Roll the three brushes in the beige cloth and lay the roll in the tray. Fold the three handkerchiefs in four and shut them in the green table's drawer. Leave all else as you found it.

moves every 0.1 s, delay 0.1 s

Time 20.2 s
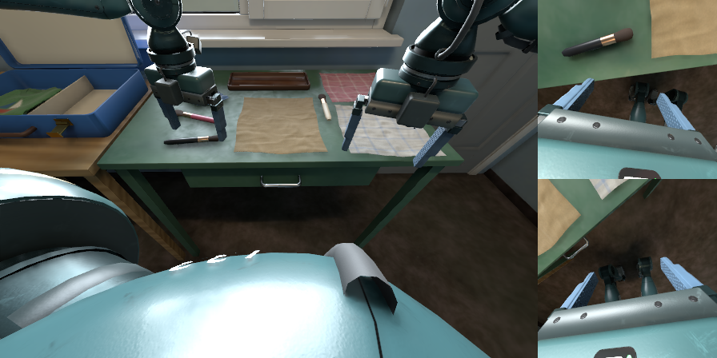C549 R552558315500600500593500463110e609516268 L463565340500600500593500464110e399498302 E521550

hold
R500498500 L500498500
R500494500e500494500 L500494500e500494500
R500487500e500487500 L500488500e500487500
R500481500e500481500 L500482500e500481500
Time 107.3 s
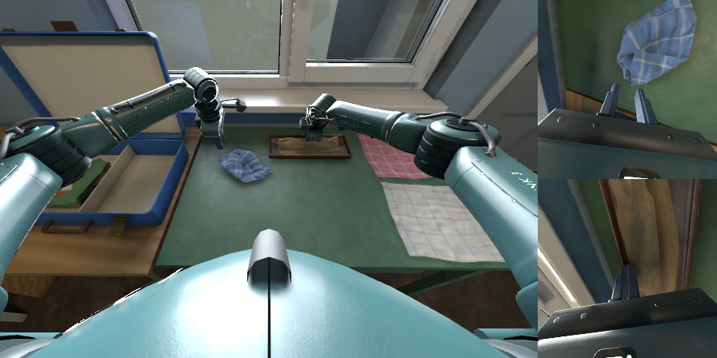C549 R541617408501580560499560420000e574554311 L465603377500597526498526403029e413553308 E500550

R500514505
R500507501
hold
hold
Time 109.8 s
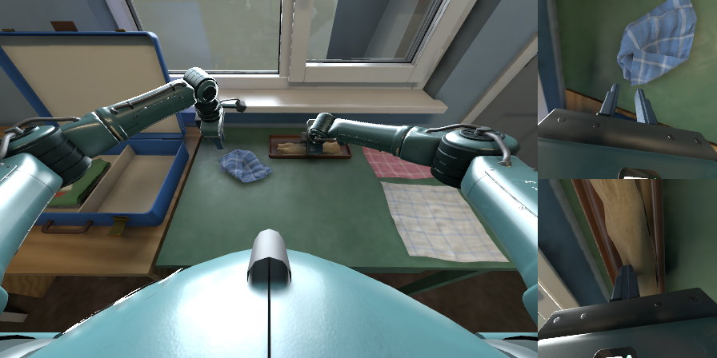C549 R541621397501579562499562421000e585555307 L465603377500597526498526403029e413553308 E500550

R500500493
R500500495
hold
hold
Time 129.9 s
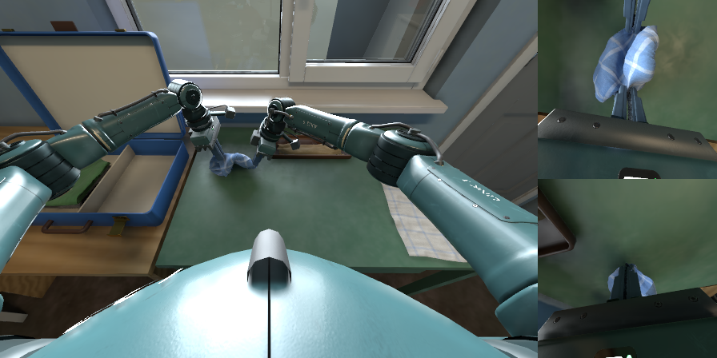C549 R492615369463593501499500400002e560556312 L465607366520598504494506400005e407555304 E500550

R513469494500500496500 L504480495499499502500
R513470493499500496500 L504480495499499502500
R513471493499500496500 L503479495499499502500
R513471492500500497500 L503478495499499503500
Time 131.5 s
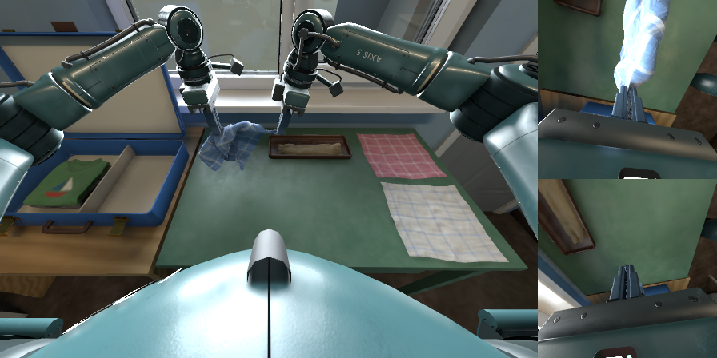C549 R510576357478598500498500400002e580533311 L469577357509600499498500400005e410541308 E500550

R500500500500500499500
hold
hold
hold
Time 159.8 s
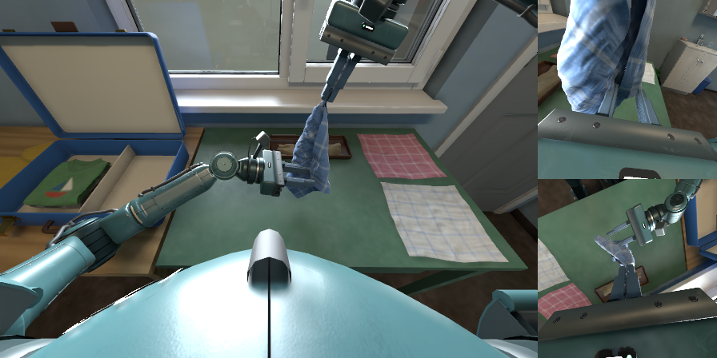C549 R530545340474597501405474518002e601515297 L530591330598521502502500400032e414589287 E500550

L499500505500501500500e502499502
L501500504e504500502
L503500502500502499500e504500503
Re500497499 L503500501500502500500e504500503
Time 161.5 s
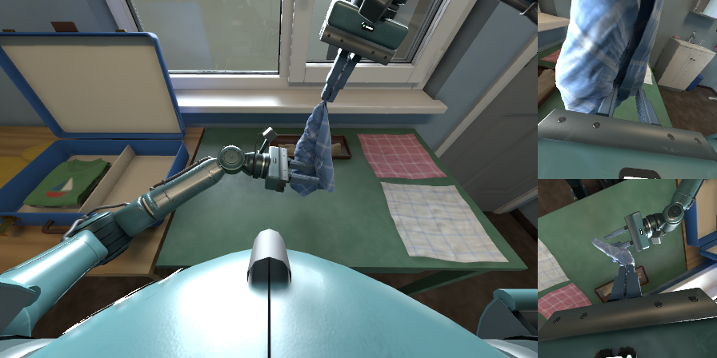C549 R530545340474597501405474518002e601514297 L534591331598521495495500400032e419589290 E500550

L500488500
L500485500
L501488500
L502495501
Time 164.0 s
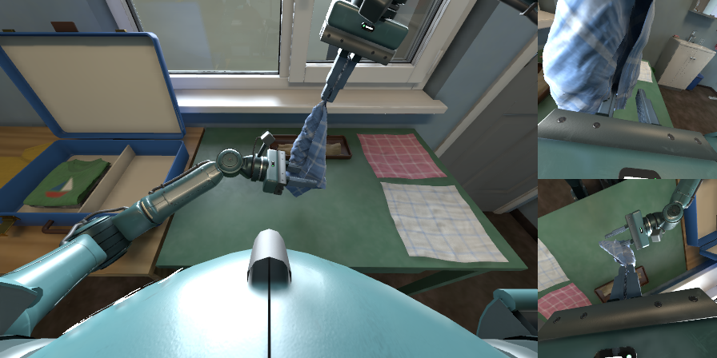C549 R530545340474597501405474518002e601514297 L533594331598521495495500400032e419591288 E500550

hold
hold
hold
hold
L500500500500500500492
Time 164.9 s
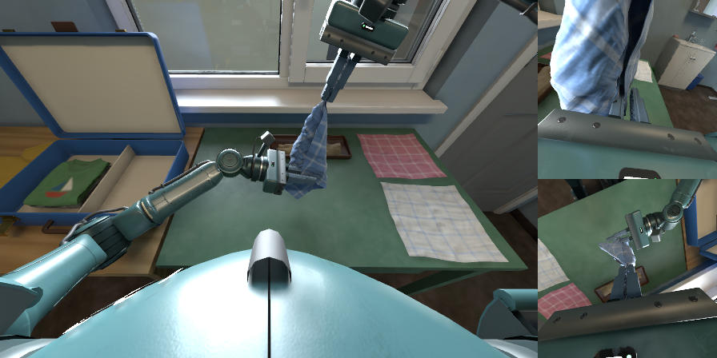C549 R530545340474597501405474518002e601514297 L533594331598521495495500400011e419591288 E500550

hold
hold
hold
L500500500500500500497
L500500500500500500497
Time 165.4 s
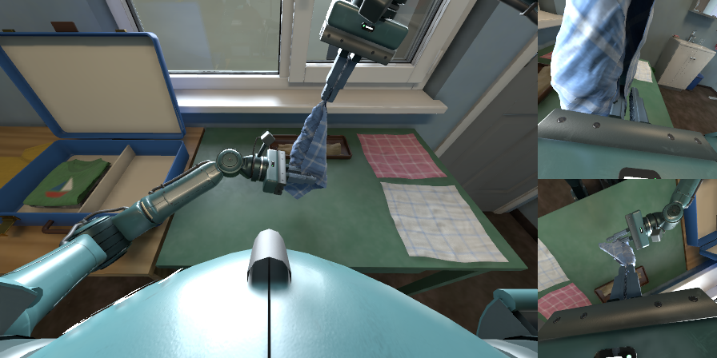C549 R530545340474597501405474518002e601514297 L533594331598521495495500400009e419591288 E500550

L500500500500500500497
L500500500500500500497
L500500500500500500497
hold
L500500500500500500497
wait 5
L495499500500500502500
L489499499500500505500
R500501498 L480497498500500509500e479482506
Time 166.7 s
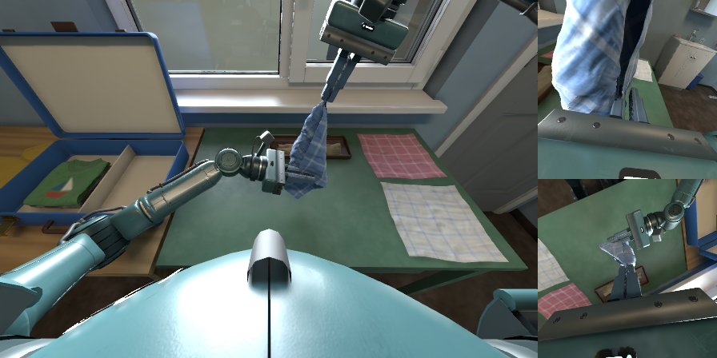C549 R530545340474597501405474518002e601514297 L531593331597524496495500400008e416589289 E500550

R500502497 L473496497500500512500e473476507
R500502496 L468493498500500514500
R500503496 L467492497500500516500
R500504495499500499500 L466491498500500517500
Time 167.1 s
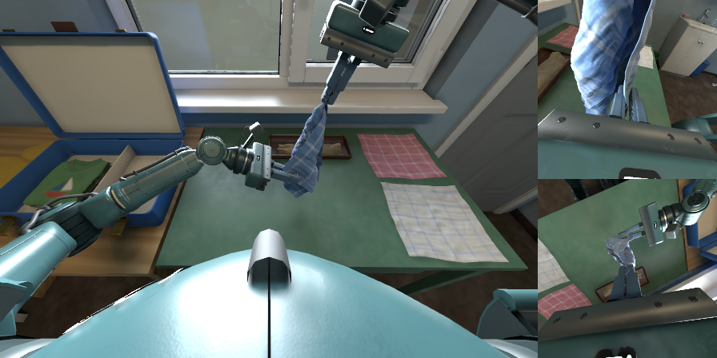C549 R530546339474597501405474518002e602514296 L518591330590543496496499400008e405578292 E500550

R500505493499501498500 L467490498500500517500
R500506492500500498500 L469488498500500518500
R500506492500500498500 L470487498500500518500
R500507491500500498500 L472486497500499518500
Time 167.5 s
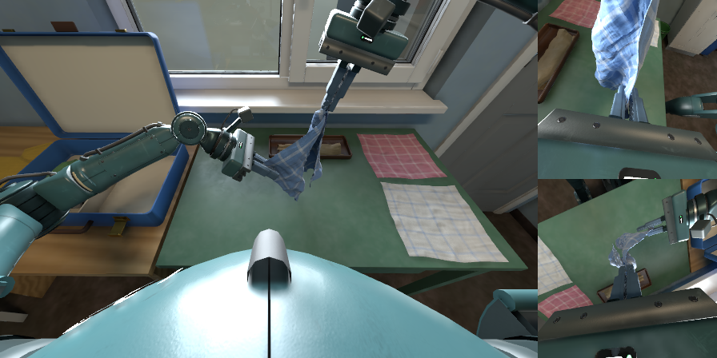C549 R530548336477597500404477518002e603515296 L505587329576564497496499400008e398566294 E500550

R500507491500500498500 L472486496500499517500
R500507489500500498500 L473484495500500517500
R500507489500500498500 L474483495500500518500
R500508489500500498500 L476482494500499518500
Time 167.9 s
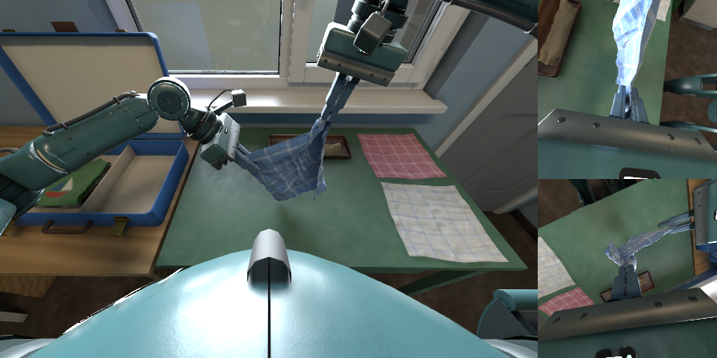C549 R530551331480598500404480518002e604515295 L493580327558582498498500400008e396555296 E500550

R500508488500500498500 L477482494500499518500e501472508
R499507488500500498500 L479482494500500517500e505473509
R499507489499500498500 L482482494500500517500e508474510
R499507490499500498500 L485482494500500518500
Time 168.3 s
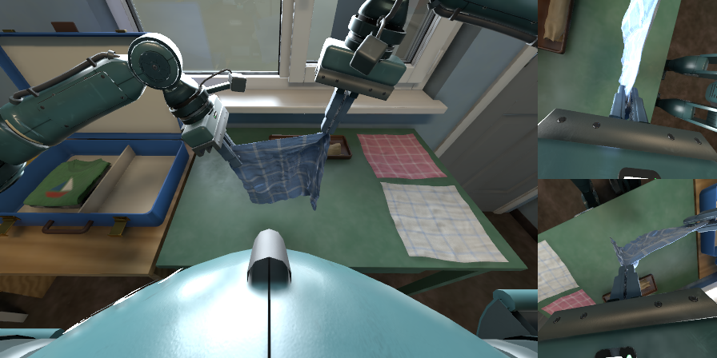C549 R529554327482598500403483518002e605515295 L484573325535594500499500400008e397544300 E500550

R499506490500500498500 L487482494499500518500
R499505490500500498500 L489482494499500517500
R499505491500500498500 L490483494500500516500e513472508
R499504494500500498500 L493487496500500512500e510475505
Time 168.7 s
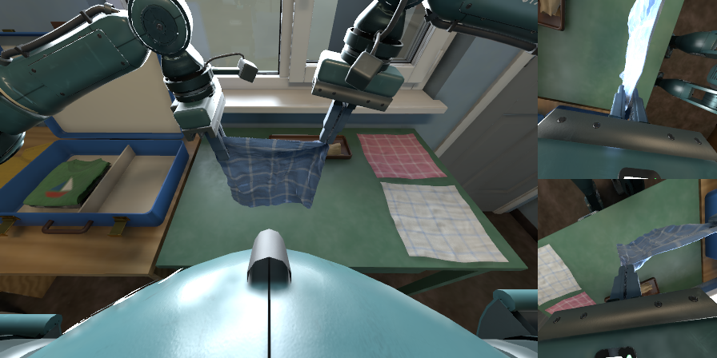C549 R528557323485599500403485518002e605515294 L479566323511599500499500400008e403534304 E500550

R500503496 L496492498499500508500e505482502
L498497499e504490501
hold
L499500500
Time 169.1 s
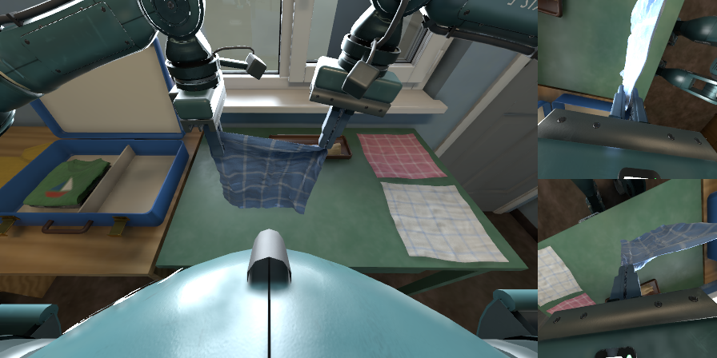C549 R528557321485599500403486518002e604515295 L478564322503600500499500400008e405528305 E500550

hold
hold
hold
hold
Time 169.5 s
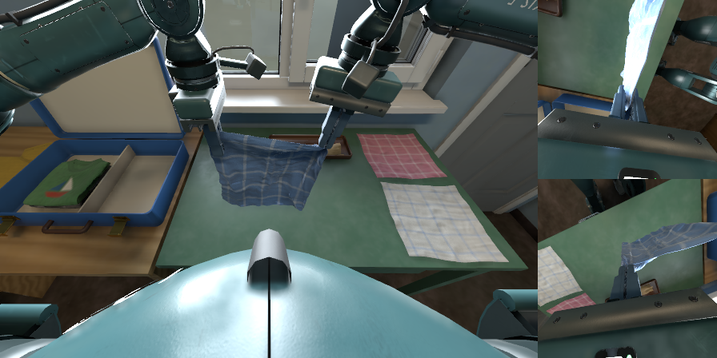C549 R528557321485599500403486518002e605515295 L478563322503600500499500400008e405528305 E500550

hold
hold
hold
hold
hold
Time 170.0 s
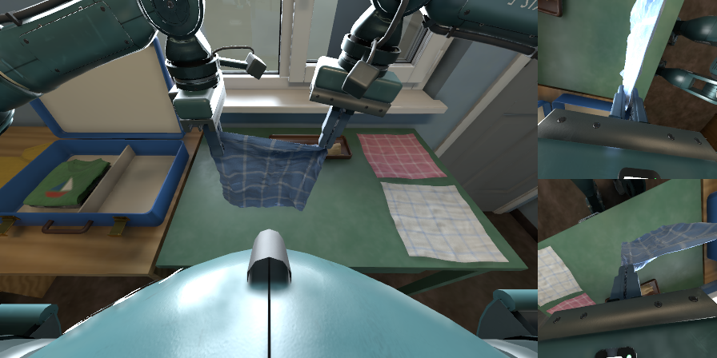C549 R528557321485599500403486518002e605515295 L478563322503600500499500400008e405528305 E500550

hold
hold
hold
hold
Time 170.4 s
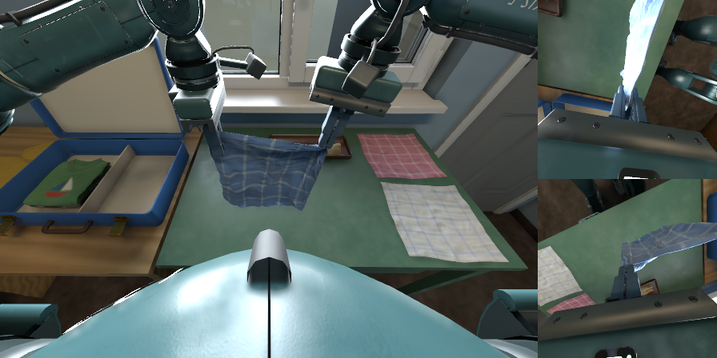C549 R528557321485599500403486518002e605515295 L478563322503600500499500400008e405528305 E500550

R501500496 L500501497
R501501491500500498500 L500501491e494494496
R501502483500500497500 L500502483e493489494
R501504477500500497500 L500503477e492492494
R502506473 L501506473
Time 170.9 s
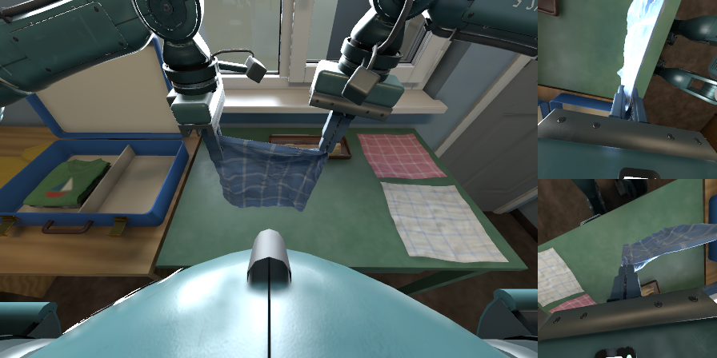C549 R528558316487599500402488518002e605514294 L478564317503600500499500400008e403525304 E500550

R502508473499500498500 L501508473
R501510473 L501511473
R501513474 L500513474
R501517478 L500517478
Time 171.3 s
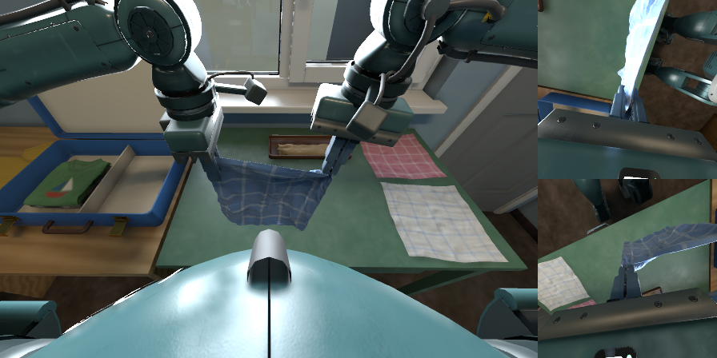C549 R527562305489599500402489518002e607515292 L478568306503600500499500400008e402527303 E500550

R501521485 L500521485
R501522500500500499500 L500523499
R501520514 L500520513500500500500
R501515524e497506504 L500515522
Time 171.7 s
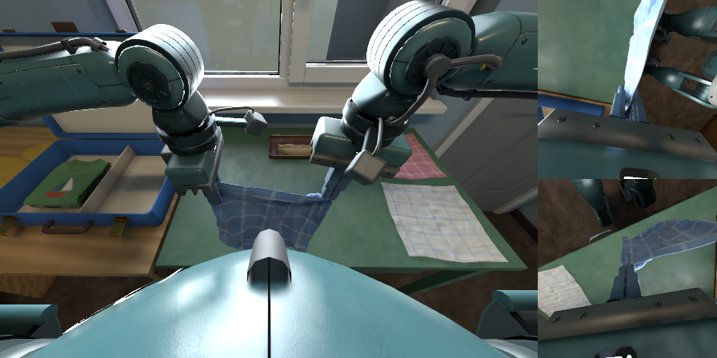C549 R527570302489599500402489518002e607519293 L478576303503600500499500400008e401531303 E500550

R501510528 L500510525
R500506529 L499506526e499504500
R501506530 L499505527e499500500
R501507530 L500505527
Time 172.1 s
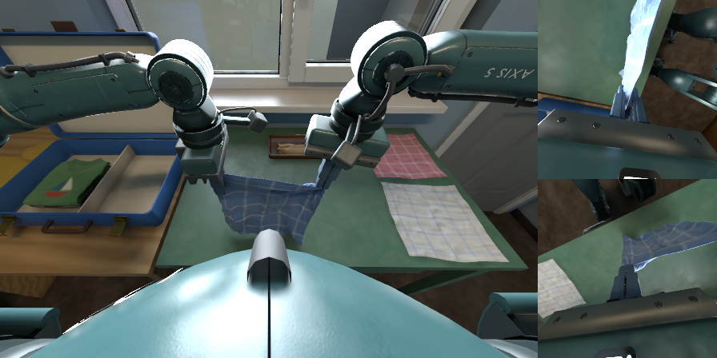C549 R527574313489599500402490518002e606521295 L478579313503600500499500400008e402532304 E500550

R501508529 L500507527500500499500
R501510528 L500509527
R501512528 L499511526
R501513528 L499513525
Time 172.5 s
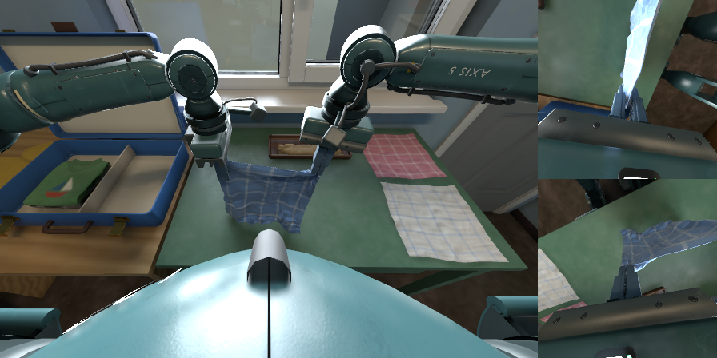C549 R528578325489599499402490518002e603523298 L479582324503600500499500400008e404534305 E500550

R501514527 L499514525
R501516526 L499515524
R501517525 L499515524
R501518525 L499516523
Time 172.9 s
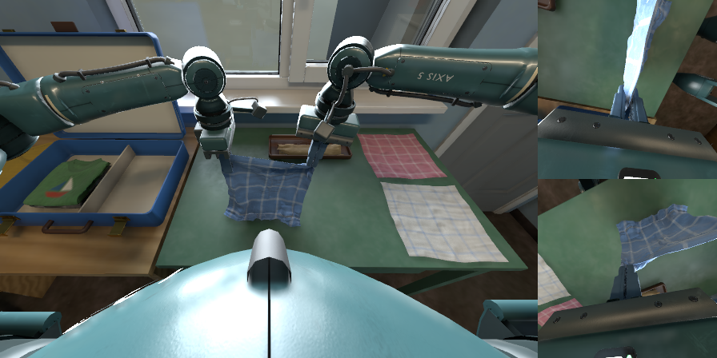C549 R528584336489599499402490518002e599527301 L479588334503600499499500400008e407537306 E500550

R502518525 L499516523
R502518525 L499518523
R502519524 L499518523
R502520523 L499519522
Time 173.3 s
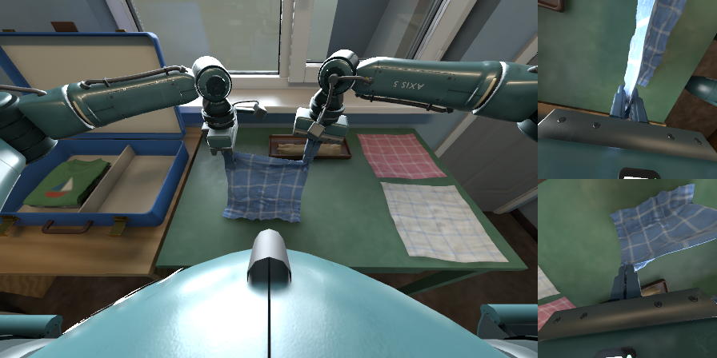C549 R528591345489599499402490518002e595531304 L479594343503600499499499400008e410541308 E500550

R502521523 L499519521
R502522522 L499520521
R502522521 L498520521
R502522521501500500500 L498522520
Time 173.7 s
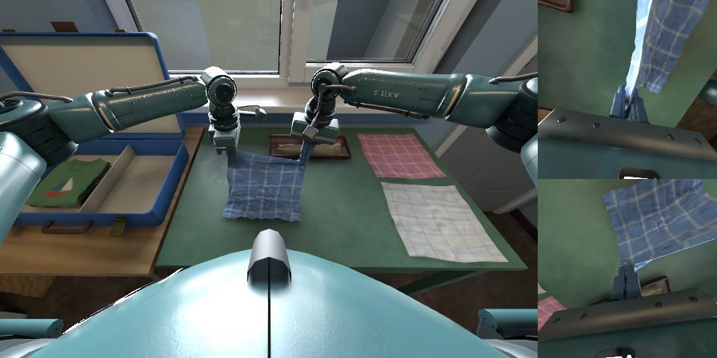C549 R528599354489599499402490518002e590536307 L479602352503600499499499400008e415544310 E500550

R502523521 L498521519
R502524520 L498522519
R502524520 L498522519
R503523518 L498523517
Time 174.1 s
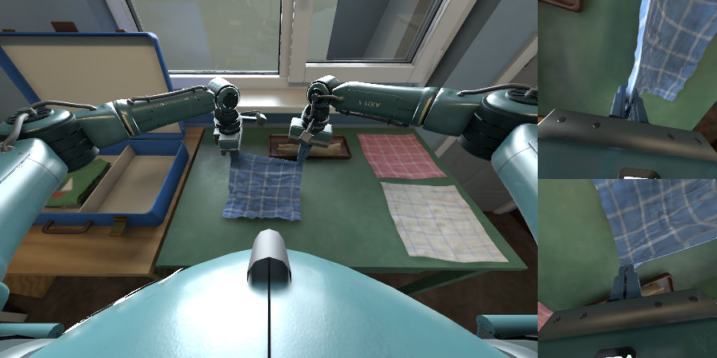C549 R528608362488599500402489518002e584542309 L479610359503600499499499400008e420549311 E500550

R503522517 L498522515
R503518513 L498517512
R503512508 L498511508
R503506504 L498506504502500500500
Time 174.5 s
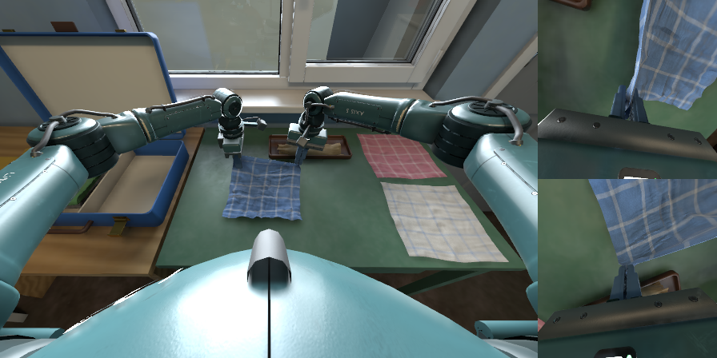C549 R528616368488599500402489518002e579546311 L479618364503600499499499400008e425552312 E500550

hold
L498501501
hold
hold
R502498499501501499500 L498499500
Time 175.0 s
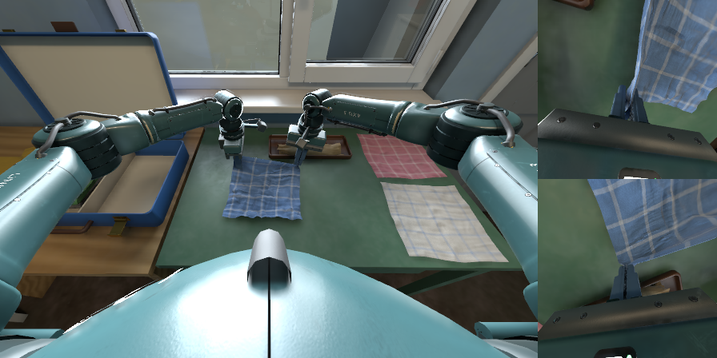C549 R528617369489599500402489518002e578546311 L479618365503600500499500400008e425552312 E500550

R501494498502501499500 L498497499502500499500
R501489494505500499500 L497494496504500499500
R500485491507500499500e517484496 L496493493506500500500
R499485486509500499500 L496493490508500500500
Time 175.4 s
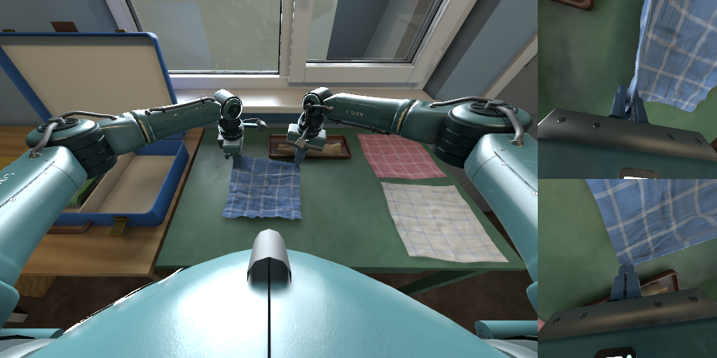C549 R527614367489599505402488518002e583543310 L479616364503600504499504400008e420551311 E500550

R499487483511500499500 L496495488510500500500
R499491480512499499500 L497498487511500500500
R500492479512499498500 L498498486511500500500
R500495479511498498500 L498499485510500501500
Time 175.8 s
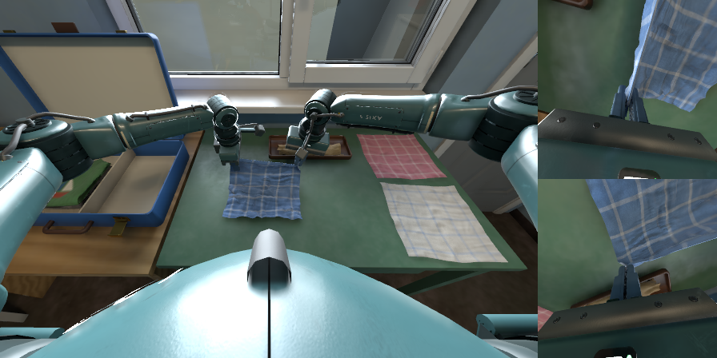C549 R526609360490597521402487515002e592538306 L478614359503598518499518402008e412550308 E500550

R500497478511498498500 L498500485510500501500
R500499478511499498500 L498501486510500501500
R499501478511499498500 L498502487510499501500
R499504479511499499500 L498504487510499501500
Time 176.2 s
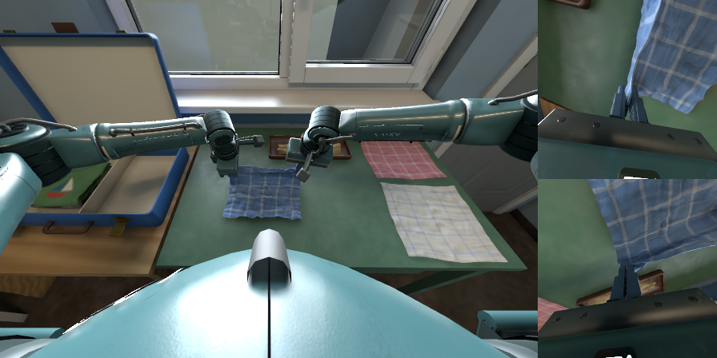C549 R526608351492593536401487511002e597536304 L477614353502594533499533406008e406551305 E500550

R500507479510499499500 L498506487510500501500
R500509479510499498500e502506499 L497507488509500501500e495504496
R499510479510499498500e499508500 L497508488509500501500
R499511480510500498500e499512501 L497508489509500501500
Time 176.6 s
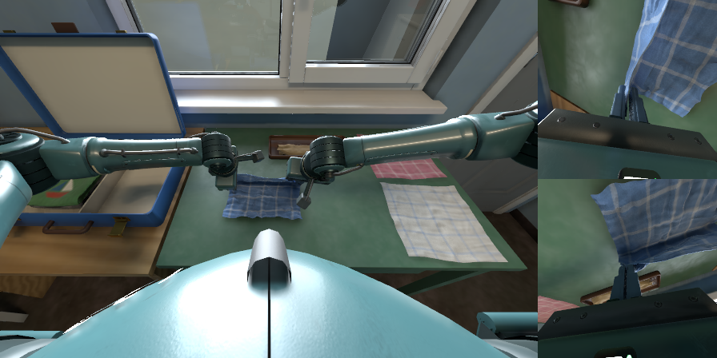C549 R525611342493586550401488507002e598539303 L476616348501589546499546411008e403552303 E500550

R500511481510500498500e498515501 L497508488509500501500
R500512482509499498500e494514502 L498508489509500501500
R500514482509499498500 L498509489509500500500
R500517483509500498500 L498510490508500500500
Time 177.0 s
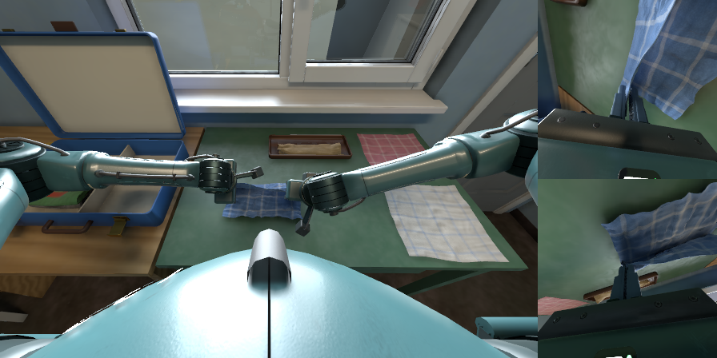C549 R524615334494578562401488504002e597545303 L476619343501582558499558418008e402556301 E500550

R499517484509500498500e485517505 L497510490508500501500
R498517485507500498500e464485519 L498510491507500501500
R499516487506500498500e438456529 L499510492506500500500
R502512492505500498500e438460522 L499508494505500500500
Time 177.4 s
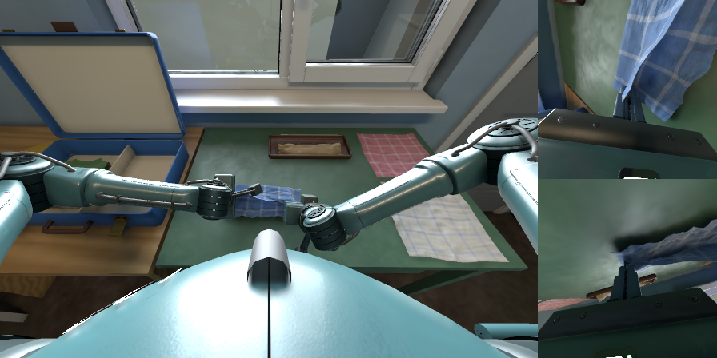C549 R523622327495570571401490502002e582541310 L475623339501575566499566425002e401561299 E500550

R504509495503501498500e457478511 L499505496503501500500
R504505497502501499500e477493504 L500502498502501500500
Re492496502
R501501500 L499501500
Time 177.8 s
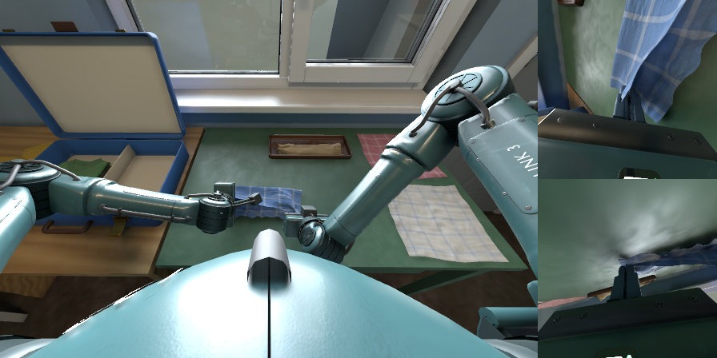C549 R523625325495566575400491502002e570535313 L475625337502572570499570428002e402562298 E500550

hold
hold
R501501500499500500518 L499499500500499500518
hold
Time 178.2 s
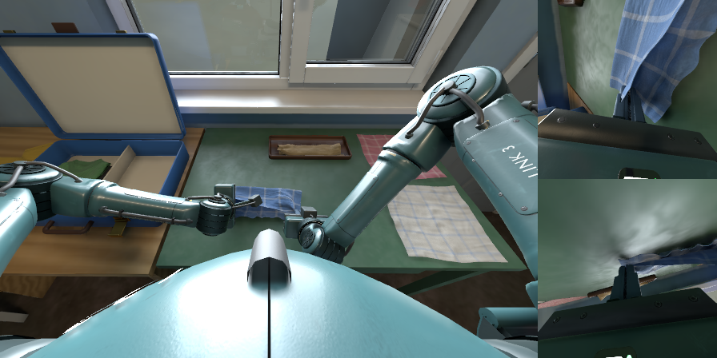C549 R523625325495566575400491502002e570536313 L475625337501572570499570428003e402563298 E500550

hold
hold
hold
hold
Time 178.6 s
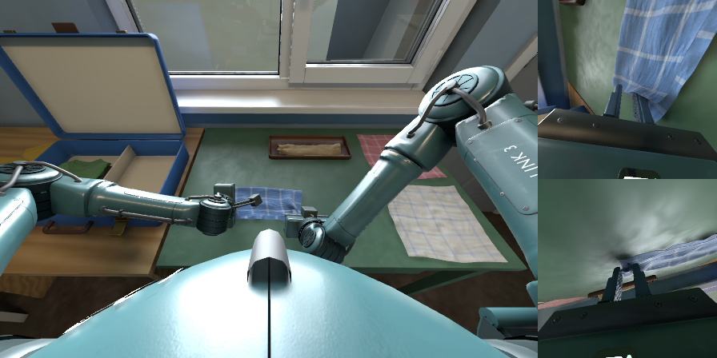C549 R524626325495567574400491502020e571536313 L475625337501572570500570428020e402563298 E500550

hold
hold
hold
R499500500
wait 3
R500499498e504501500 L500500496
R500498496499500500500e507505498 L500499492
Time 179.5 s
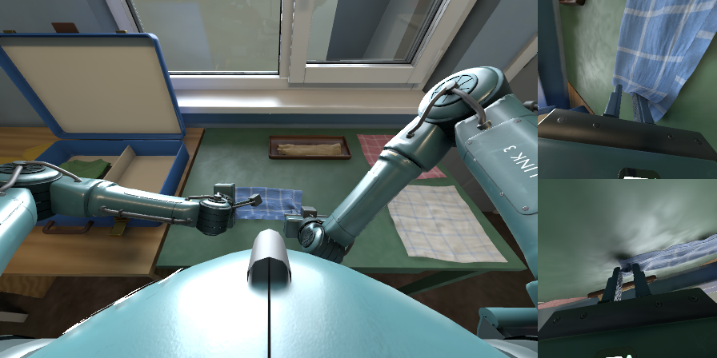C549 R523626325495567574400491502020e571536313 L475625337501572570500570428020e402563298 E500550

R501496493496500500500e512501498 L500498485499500500500e499503499
R502494492493500499500e515495497 L499496480498500500500e498500498
R503489492490500499500e521491494 L499495476496500500500
R504487493487500499500e527486492 L499496475495500501500
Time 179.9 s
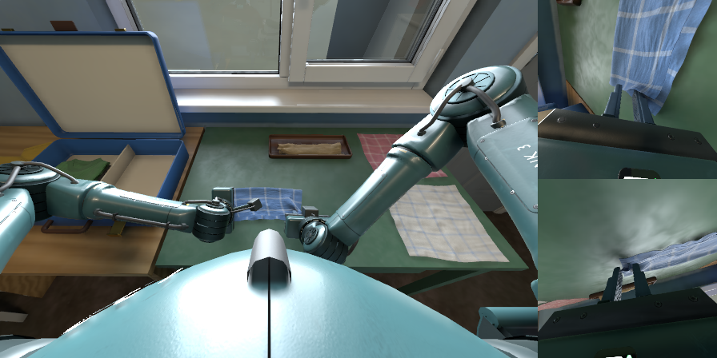C549 R524623322496572569400492503020e577534312 L474623330501573568500568427020e400563297 E500550

R505485495485500498500e529485490 L499495479494500500500
R505484497483499498500e528483488 L499493485492500500500
R505485500482499498500e527486487 L498491491489500500500
R505486504482499498500e523487488 L498488496487500500500
